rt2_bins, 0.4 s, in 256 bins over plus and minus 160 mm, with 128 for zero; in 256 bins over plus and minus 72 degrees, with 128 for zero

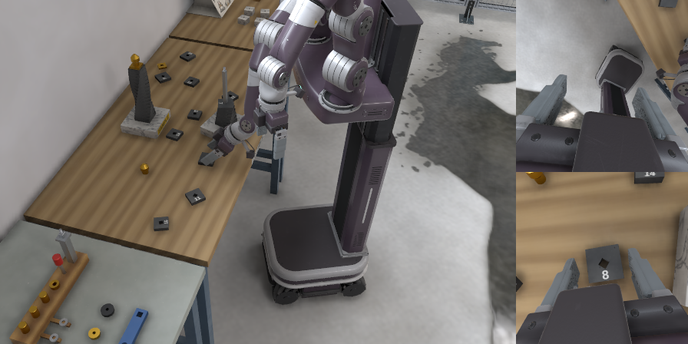R 461 74 38, 63 -22 -74, -34 -94 0, 71. L 302 359 322, 1 0 -100, 29 -96 0, 94. Base. Camera 496 1361 1224, -11 -70 -71, -99 14 2

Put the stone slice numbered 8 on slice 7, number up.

0 135 125 115 128 128 127 64 128 128 128 128 128 128 0 128 128 128
